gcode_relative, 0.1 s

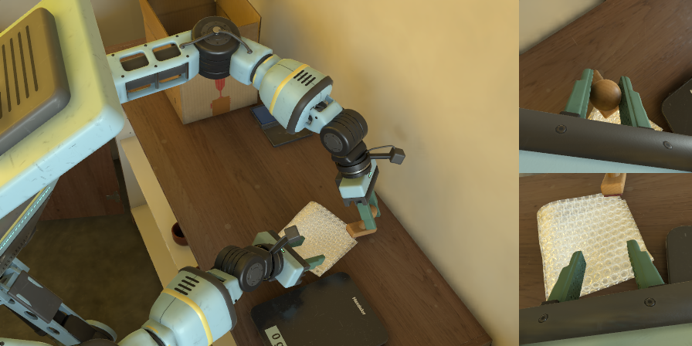R 571 301 827, 44 74 -51, 86 -51 0, 50. L 675 399 867, 44 -14 -89, -3 -99 14, 30. Camera 699 -421 1840, -21 64 -73, 94 34 2

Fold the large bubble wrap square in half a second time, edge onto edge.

T1 G91 G1 X0.0 Y0.0 Z0.0 A0.0 B0.0 C0.0 S50.0
T2 G91 G1 X-0.3 Y-1.5 Z-1.0 A0.3 B-0.4 C0.0 S11.9
